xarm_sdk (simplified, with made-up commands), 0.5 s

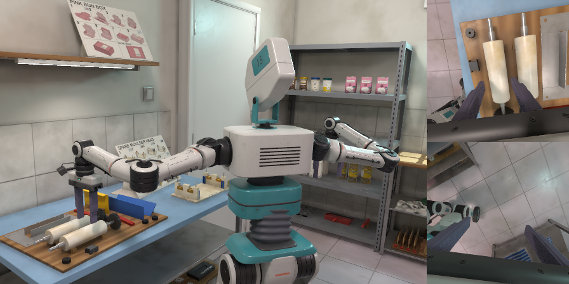R 220 -439 172, 0 0 -100, 0 -100 0, 128. L 119 679 112, 0 0 -100, 77 64 0, 62. Base. Camera -1148 631 635, 93 -32 -19, -32 -95 3
right.set_servo_cartesian([220.1, -439.2, 171.6, 180.0, 0.2, -0.1])
right.set_gripper_position(850)
left.set_servo_cartesian([119.3, 679.3, 111.8, -179.9, 0.1, 129.9])
left.set_gripper_position(413)
base.move(0.0, 0.0, 0.0)

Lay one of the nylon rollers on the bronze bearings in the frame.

right.set_servo_cartesian([220.1, -439.2, 171.5, 180.0, 0.2, -0.1])
left.set_servo_cartesian([120.9, 678.2, 63.5, -179.9, 0.1, 129.9])
base.move(0.3, 0.0, 0.0)
